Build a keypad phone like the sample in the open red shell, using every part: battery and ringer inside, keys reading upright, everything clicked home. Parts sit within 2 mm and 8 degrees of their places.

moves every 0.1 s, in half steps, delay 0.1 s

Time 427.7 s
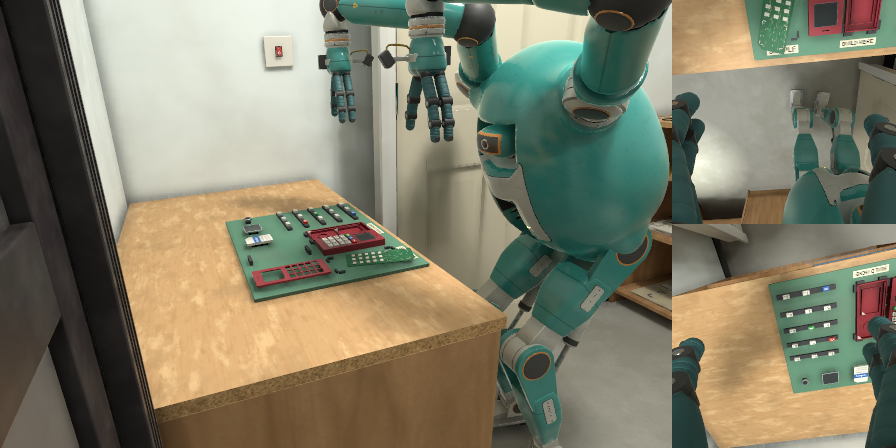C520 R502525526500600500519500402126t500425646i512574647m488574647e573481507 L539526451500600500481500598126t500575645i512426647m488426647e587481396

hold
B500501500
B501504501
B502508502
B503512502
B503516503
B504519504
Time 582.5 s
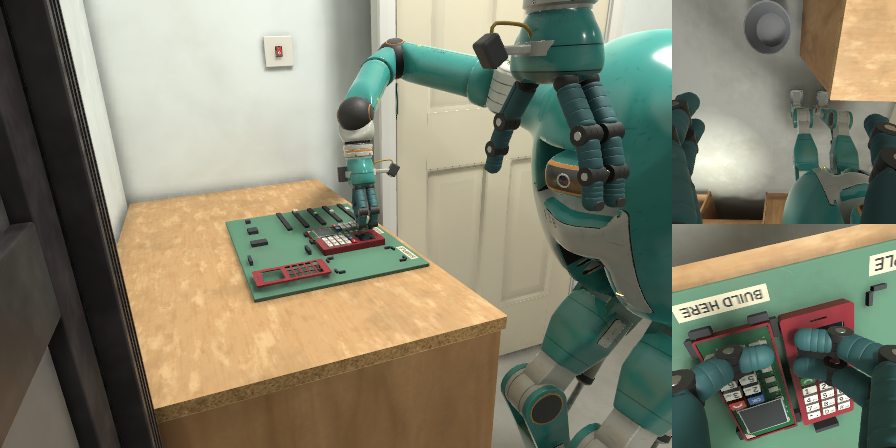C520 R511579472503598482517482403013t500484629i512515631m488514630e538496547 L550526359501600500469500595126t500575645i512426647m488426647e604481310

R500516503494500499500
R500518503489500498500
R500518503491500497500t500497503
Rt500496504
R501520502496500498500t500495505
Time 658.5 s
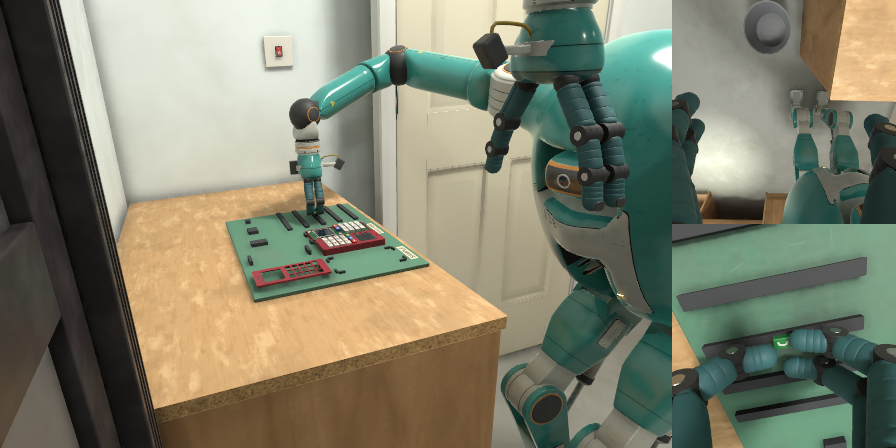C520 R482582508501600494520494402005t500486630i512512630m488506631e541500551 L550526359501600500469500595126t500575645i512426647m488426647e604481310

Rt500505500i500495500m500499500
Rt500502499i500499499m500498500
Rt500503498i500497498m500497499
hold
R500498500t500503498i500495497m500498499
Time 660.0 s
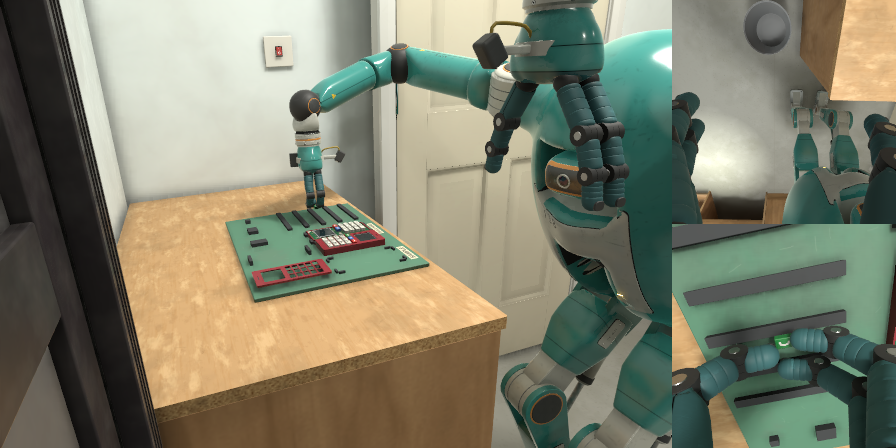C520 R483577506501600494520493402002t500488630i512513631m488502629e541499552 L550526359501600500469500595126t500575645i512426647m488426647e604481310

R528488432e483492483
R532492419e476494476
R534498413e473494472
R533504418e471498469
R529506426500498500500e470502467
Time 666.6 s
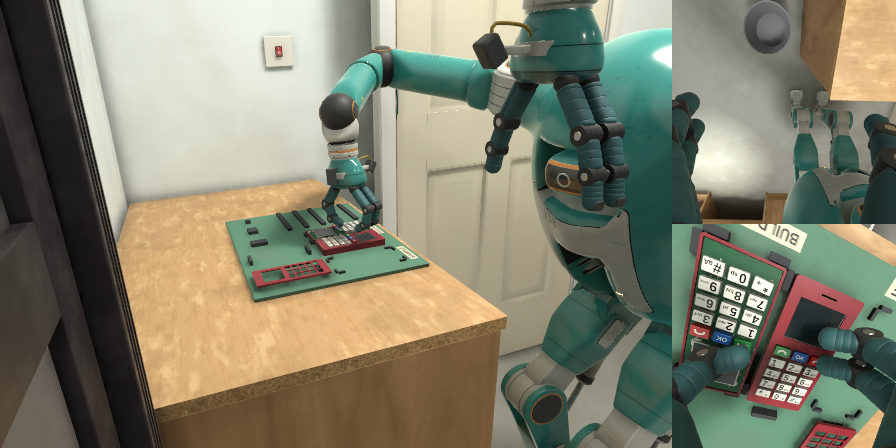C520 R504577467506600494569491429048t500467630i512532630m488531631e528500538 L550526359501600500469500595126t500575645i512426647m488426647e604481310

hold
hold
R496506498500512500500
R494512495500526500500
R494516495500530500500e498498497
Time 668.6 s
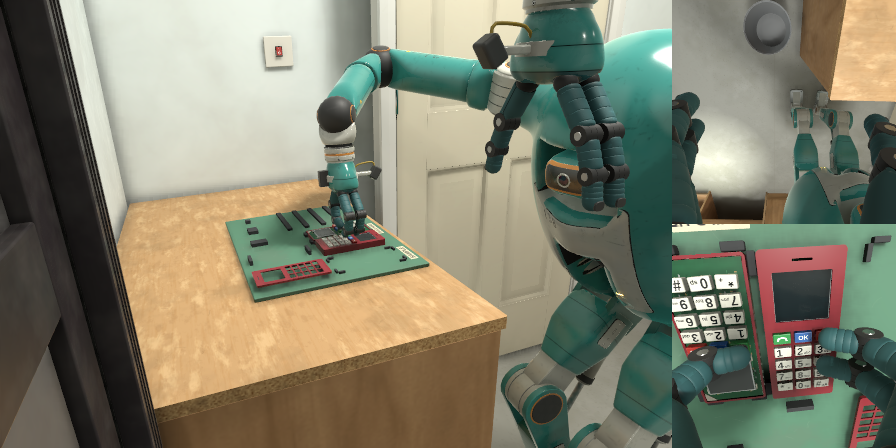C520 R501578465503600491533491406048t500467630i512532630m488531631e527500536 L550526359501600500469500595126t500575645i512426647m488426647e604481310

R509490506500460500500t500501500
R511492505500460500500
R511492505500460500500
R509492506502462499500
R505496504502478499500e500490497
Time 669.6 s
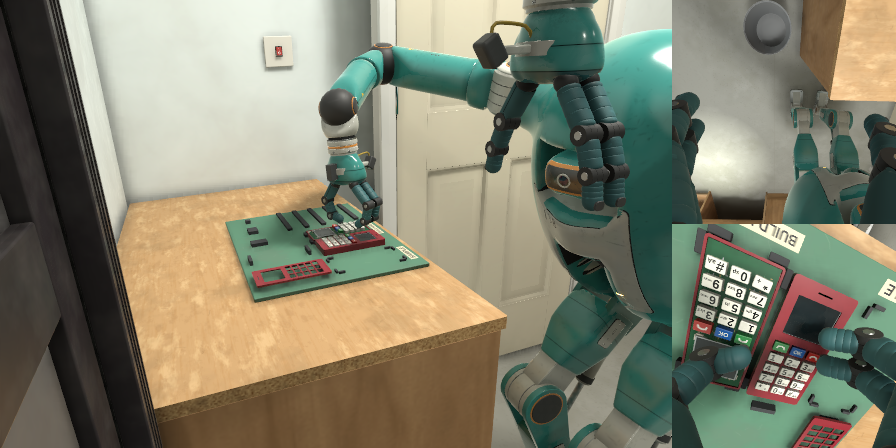C520 R504575467507600493570490429047t500467630i512532630m488531631e529499538 L550526359501600500469500595126t500575645i512426647m488426647e604481310

hold
R500508500
R500516500
R500516500
R500512500
R500510500
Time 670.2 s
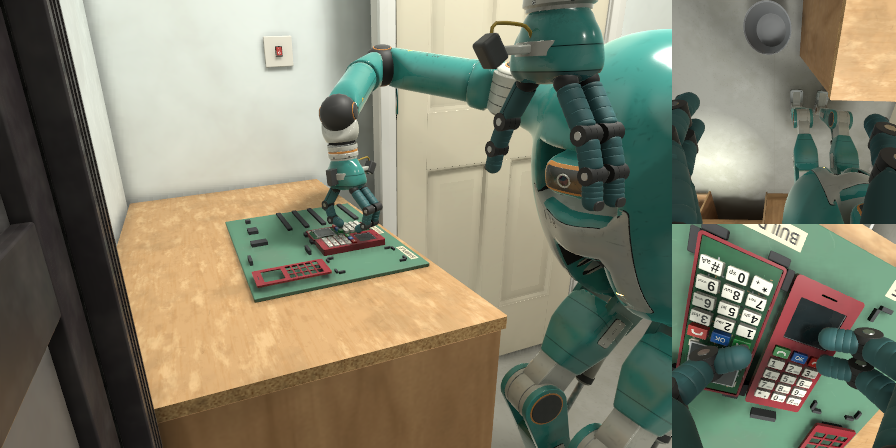C520 R504578467507600493570490429047t500467630i512532630m488531631e528500537 L550526359501600500469500595126t500575645i512426647m488426647e604481310

R500512500
R500514500
R500514500
R500518503t500499501
R500522503
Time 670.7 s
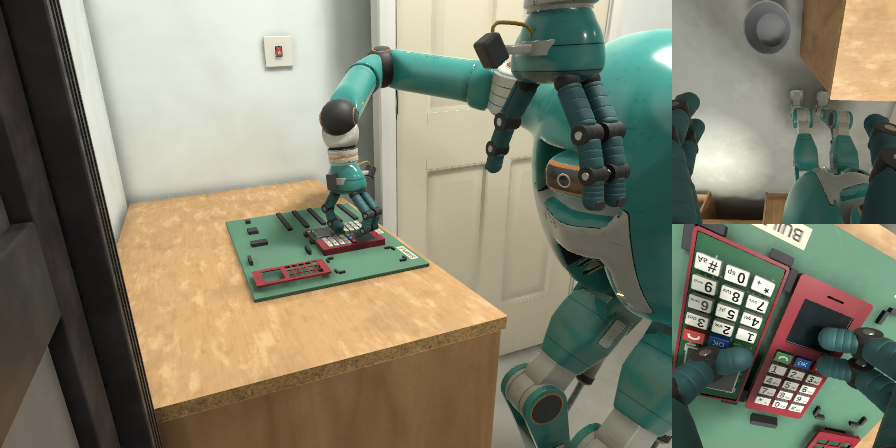C520 R504580467506600493570491429046t500469628i512532630m488531631e528501537 L550526359500600500469500595126t500575645i512426647m488426647e604481310

R501520502t500497503
hold
Rt500495505
Rt500495506
R503514500t500494507
R503496500t500493507
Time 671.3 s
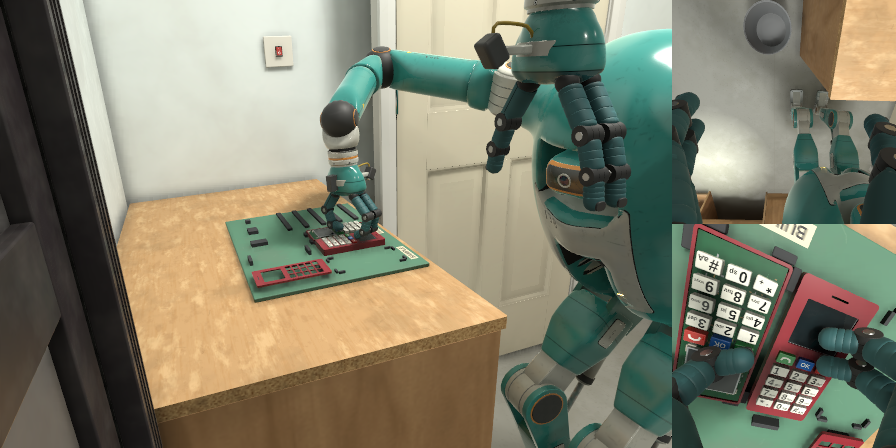C520 R503581467505600494570492429044t500470626i512532630m488531631e528501537 L550526359500600500469500595126t500575645i512426647m488426647e604481310

R503478500
R498466501500510500500t500494504
R497460495501522502500t500500499
R496468491504530502500t500503497
R494482492505532504500t500504497
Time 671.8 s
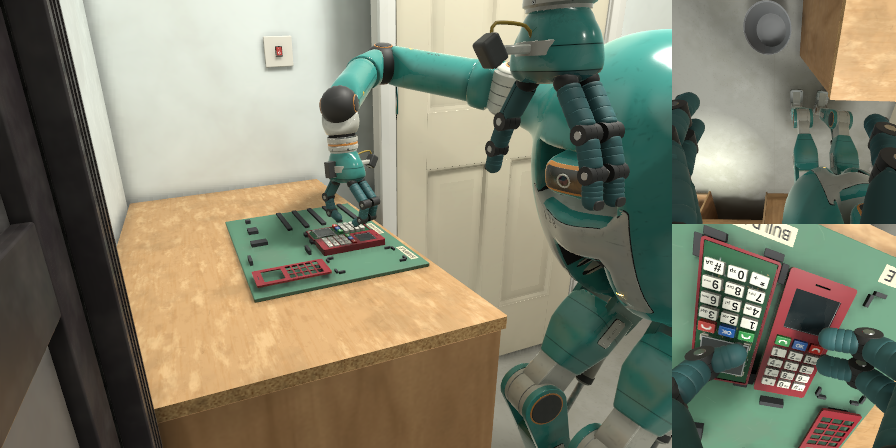C520 R503573466504600494562493422050t500464632i512532630m488531631e529499537 L550526359500600500469500595126t500575645i512426647m488426647e604481310

R494488492505532504500
R494492492506530501500t500501499
R493496490506528501500
R493498490505526504500
R495498493
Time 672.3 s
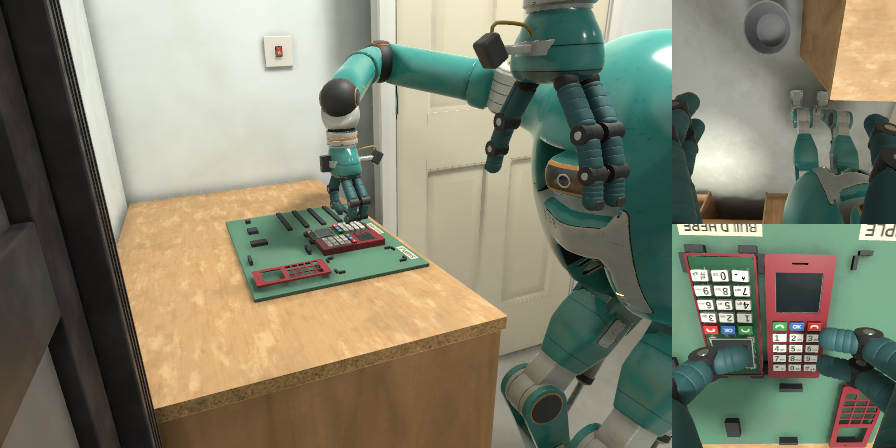C520 R502571464501600499536498407047t500467630i512532630m488531631e527497534 L550526359501600500469500595126t500575645i512426647m488426647e604481310

R499498498500504500500
R500500500
hold
hold
Rt500496506i500505506m500505506
Rt500484514i500518514m500518514
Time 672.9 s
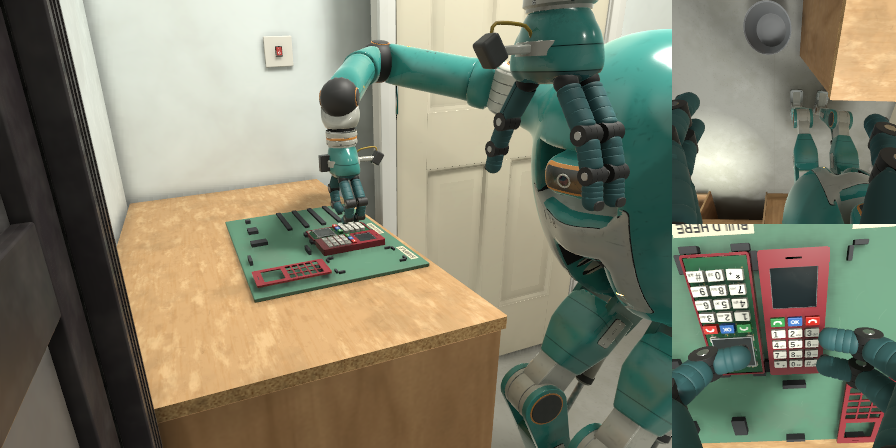C520 R501570463500600499532499405047t500467630i512532630m488531631e526497533 L550526359501600500469500595126t500575645i512426647m488426647e604481310

Rt500470516i500532516m500533516
Rt500468511i500535510m500535510
Rt500477504
Rt500485499i500511500m500511499
hold
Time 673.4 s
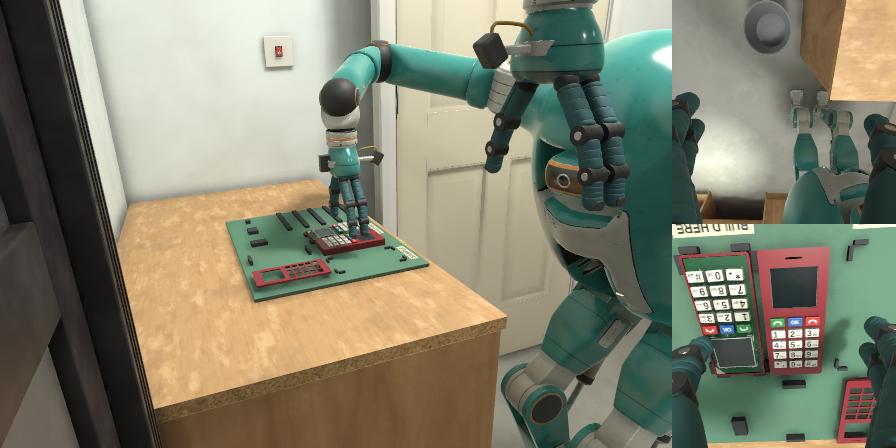C520 R501570463500600499533499405125t500430647i512573647m488572647e526497533 L550526359501600500469500595126t500575645i512426647m488426647e604481310

hold
R497498495t500504500i500496500m500496500
R494494487t500512500i500488500m500488500
R491492484m500488500e492490481
R490494482t500509499i500490499m500489499e491492480
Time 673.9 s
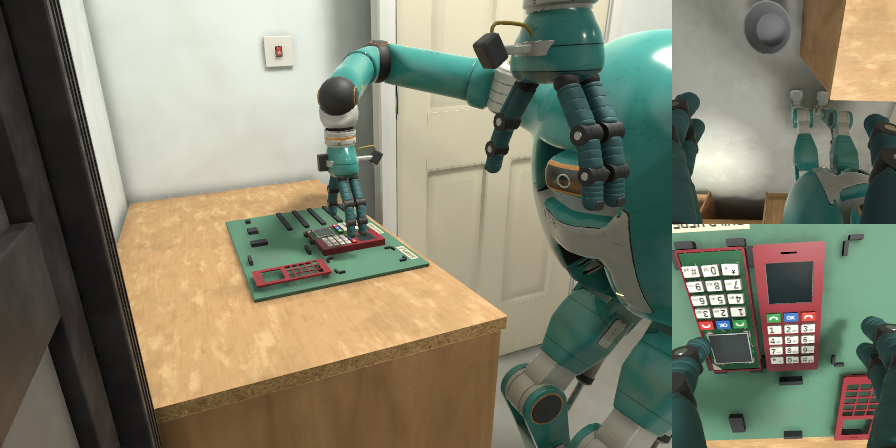C520 R500570462500600499532499405115t500433646i512566647m488566647e525497532 L550526359501600500469500595126t500575645i512426647m488426647e604481310

R488494479t500507499i500490499m500489499
R487494478t500506500i500489500m500489500
R484494474t500506500i500488500m500487500
R483496473t500506500i500488500m500487500
R483498468t500507500i500488500m500488500
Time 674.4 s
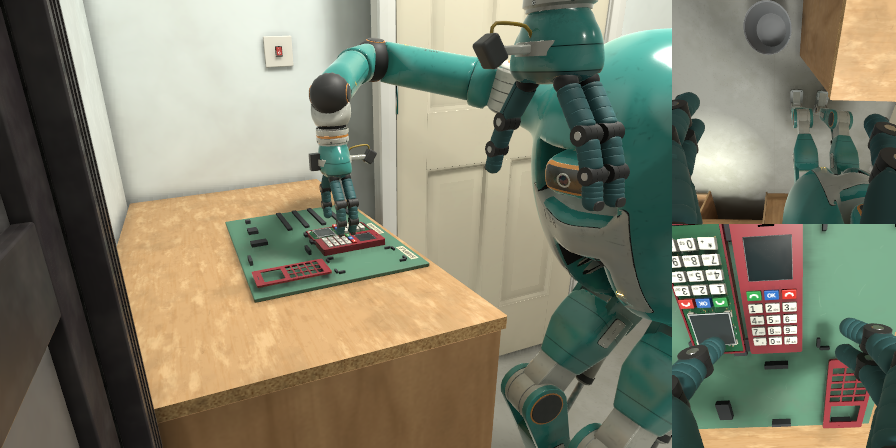C520 R497568455500600499533499405088t500444646i512550647m488548646e522496526 L550526359501600500469500595126t500575645i512426647m488426647e604481310

R482498467t500508500i500488500m500488500
R482498467t500509500i500489500m500495500
R482498467t500509500i500495500m500495500
R482500467497500500500t500509500i500496500m500497500
R482502467t500509500m500497500
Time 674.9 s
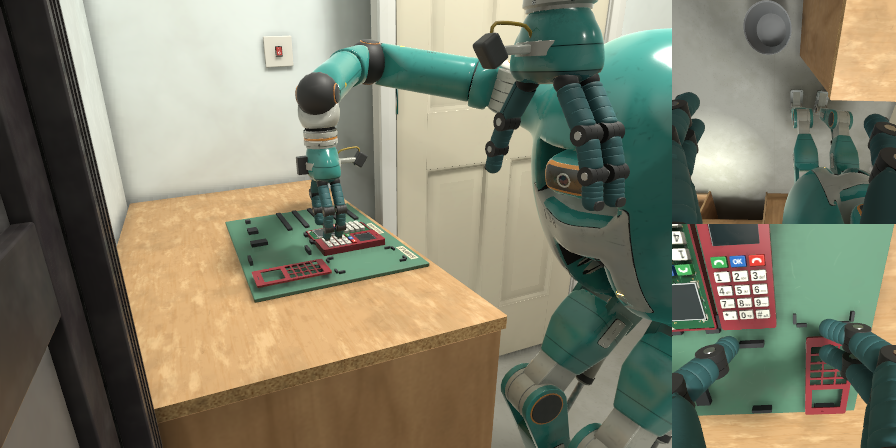C520 R492567447501600499533499405064t500454646i512536647m488537646e518497517 L550526359501600500469500595126t500575645i512426647m488426647e604481310

R482502467t500501500
R483502468t500504499i500495499m500495499
R484504470t500501500i500499500m500499500
R484504474t500505500i500498500m500498500
R486504476t500503500i500502500m500501500
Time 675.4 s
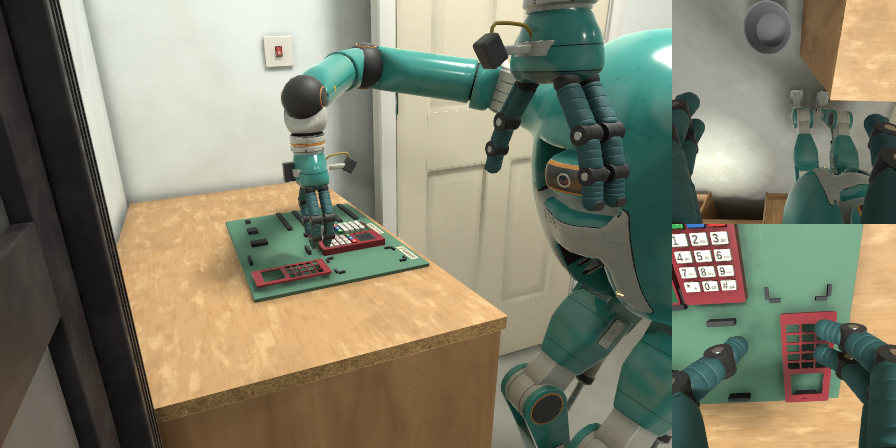C520 R487568437501600498533498405053t500462645i512532646m488532646e515499507 L550526359501600500469500595126t500575645i512426647m488426647e604481310

R487506478i500499500m500499500
R489508481t500501500i500501500m500501500
R490506482
R491506484
R492508486
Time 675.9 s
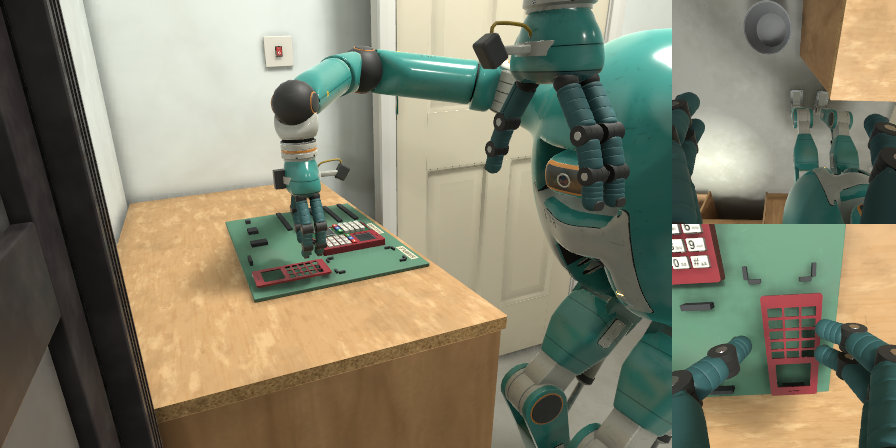C520 R483570432501600498533498405050t500465645i512533646m488533646e514501501 L550526359501600500469500595126t500575645i512426647m488426647e604481310

R493508490
R494506492
R497504492
R497504495
hold
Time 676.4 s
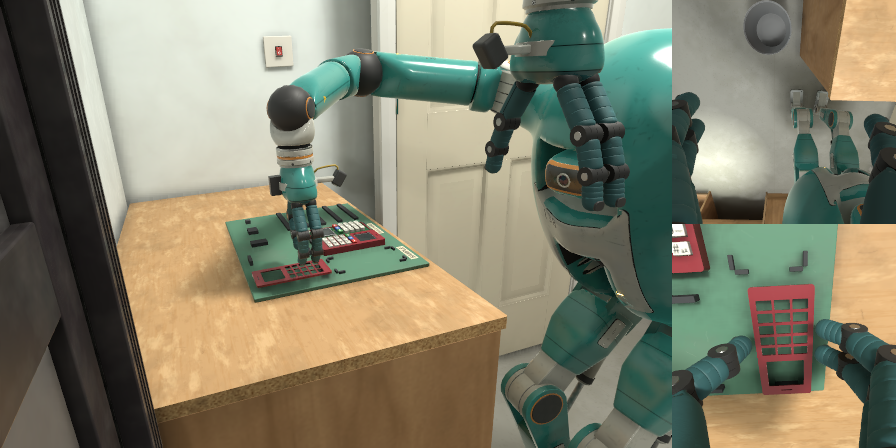C520 R482571429501600498532498405050t500465645i512533646m488533646e513503497 L550526359501600500469500595126t500575645i512426647m488426647e604481310

hold
hold
R500512500
R500524500
R500526500
R500522500
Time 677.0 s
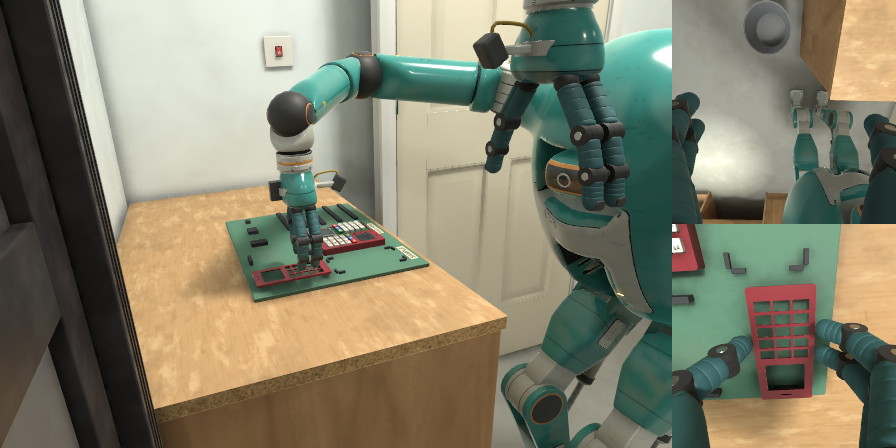C520 R482574429501600498533498405050t500465645i512533646m488533646e513504497 L550526359501600500469500595126t500575645i512426647m488426647e604481310

R500516500
R500510500
hold
hold
Ri500496500m500496500
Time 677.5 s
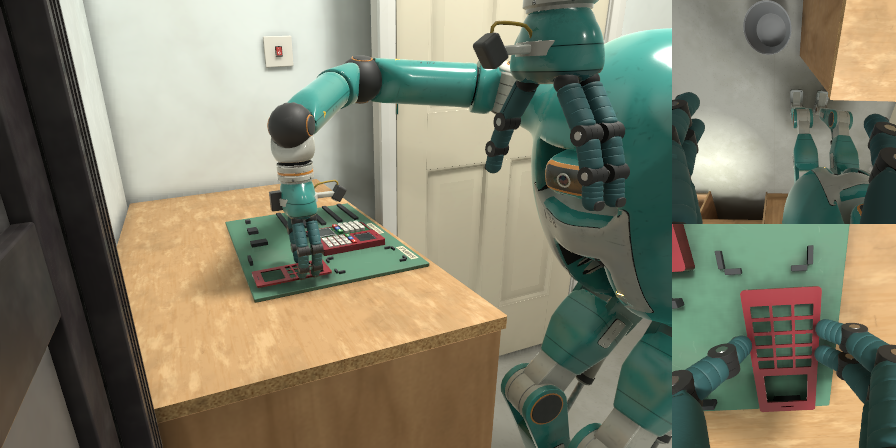C520 R482578429501600498532498405050t500465645i512533646m488533646e513506497 L550526359500600500469500595126t500575645i512426647m488426647e604481310

Ri500495500
Rm500496500
Ri500495500m500496500
R500502500i500495500m500496500
Ri500495500m500496500
Ri500495500m500496500
Ri500499500m500501500
Rt500504499i500497499m500498499
R498504501500500500500t500508499i500495499m500496499
Rt500510498i500493498m500494499
hold
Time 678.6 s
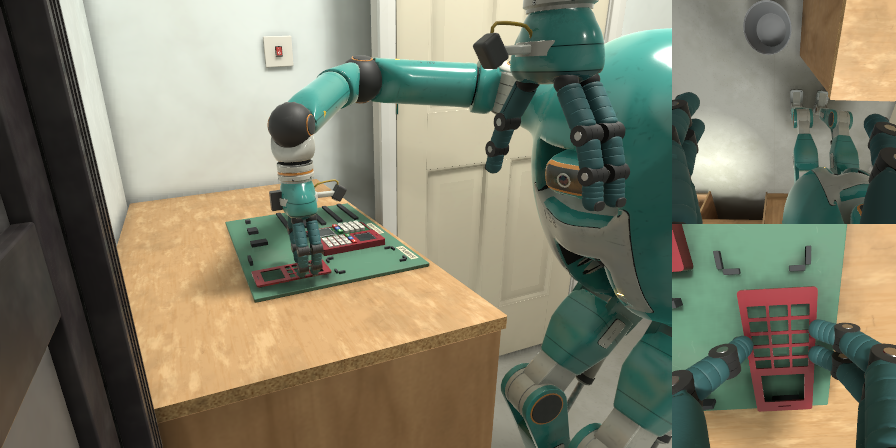C520 R482578429501600498533497405044t500466645i512528646m488528646e513506497 L550526359501600500469500595126t500575645i512426647m488426647e604481310

R501502502
R501496502
R498490501
R499482498
R500478500
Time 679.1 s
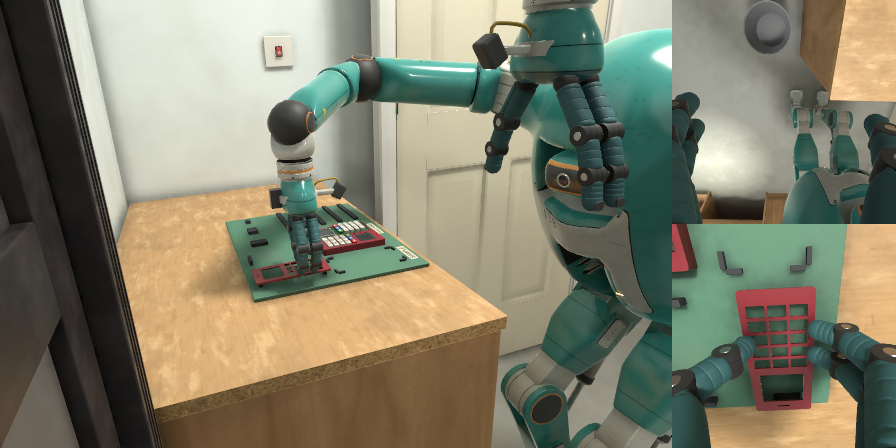C520 R482576429501600498532498405040t500469645i512526646m488526646e513505497 L550526359501600500469500595126t500575645i512426647m488426647e604481310

R500478500
R500482500
R500488500
hold
hold
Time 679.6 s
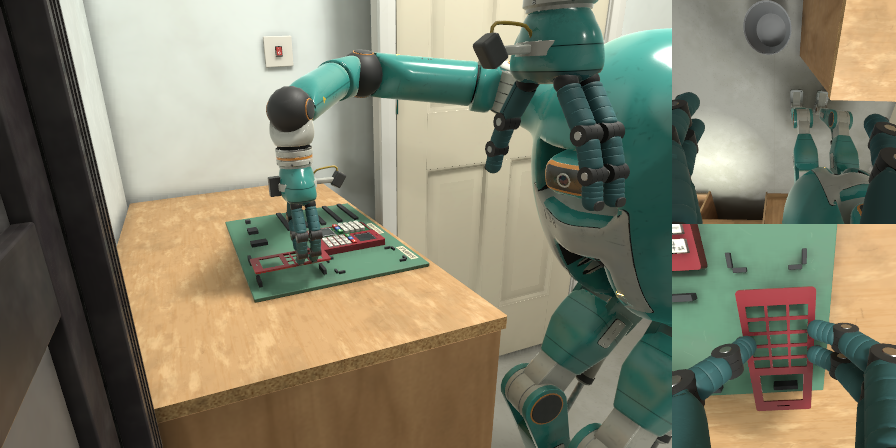C520 R482572429501600498533497405040t500469645i512526646m488526646e513503497 L550526359501600500469500595126t500575645i512426647m488426647e604481310

hold
R506496515
R514492534e507482539
R521490551
R528490561
R533492572
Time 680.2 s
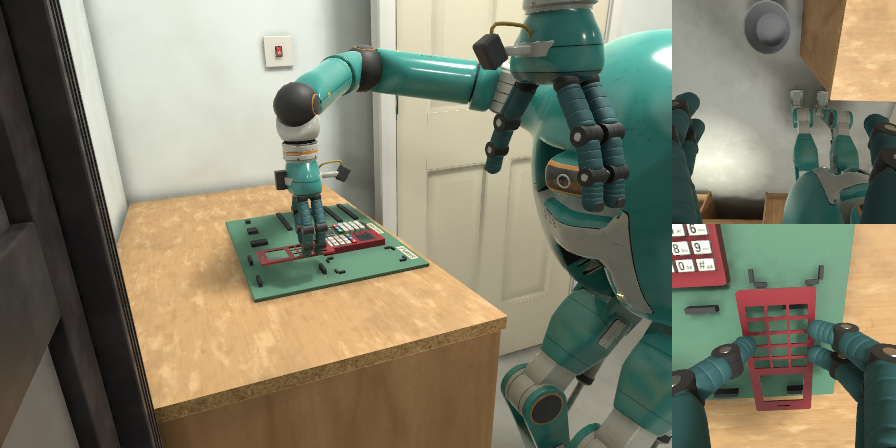C520 R485570435500600498533498405040t500469645i512526646m488526646e515500504 L550526359501600500469500595126t500575645i512426647m488426647e604481310

R536494582
R538496586
R538500586
R537504584
R536506582
